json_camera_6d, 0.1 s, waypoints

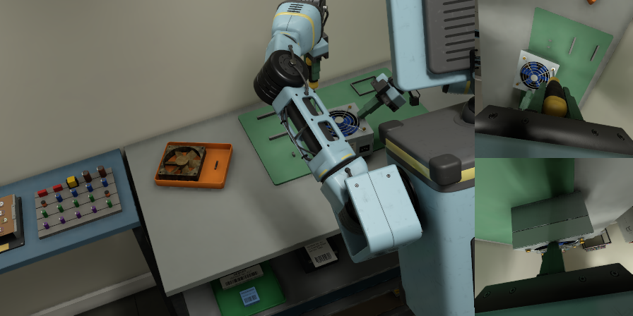R 374 -133 1635, -70 62 36, 24 68 -70, 0. L 212 -245 1550, 13 68 72, -38 -63 67, 31. Base. Camera 1235, -13 -69 -71
{"right": {"position": [0.374, -0.133, 1.635], "rotation": [0.672, 0.400, 0.623, 0.242, 0.676, -0.696], "gripper": 0.000}, "left": {"position": [0.212, -0.245, 1.550], "rotation": [-0.914, 0.365, -0.179, -0.385, -0.633, 0.671], "gripper": 0.031}, "base": [0.000, 0.000, 0.000]}

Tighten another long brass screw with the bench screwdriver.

{"right": {"position": [0.375, -0.128, 1.640], "rotation": [0.685, 0.396, 0.612, 0.239, 0.671, -0.702], "gripper": 0.000}, "left": {"position": [0.210, -0.255, 1.540], "rotation": [-0.917, 0.358, -0.177, -0.378, -0.633, 0.675], "gripper": 0.000}, "base": [0.000, 0.000, 0.000]}
